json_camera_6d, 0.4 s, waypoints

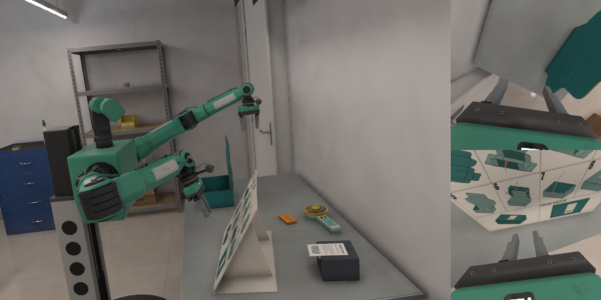R -66 225 1322, 45 88 13, -11 20 -97, 30. L 136 -125 2010, 9 98 20, -91 16 -37, 77. Base. Camera 647, -9 -97 -21
{"right": {"position": [-0.066, 0.225, 1.322], "rotation": [0.884, -0.429, -0.187, -0.109, 0.199, -0.974], "gripper": 0.030}, "left": {"position": [0.136, -0.125, 2.010], "rotation": [0.397, 0.153, -0.905, -0.914, 0.158, -0.375], "gripper": 0.077}, "base": [0.000, 0.000, 0.000]}

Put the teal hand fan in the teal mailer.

{"right": {"position": [-0.067, 0.225, 1.321], "rotation": [0.884, -0.429, -0.186, -0.109, 0.199, -0.974], "gripper": 0.030}, "left": {"position": [0.136, -0.125, 2.009], "rotation": [0.397, 0.153, -0.905, -0.914, 0.158, -0.375], "gripper": 0.077}, "base": [0.038, -0.120, -0.069]}
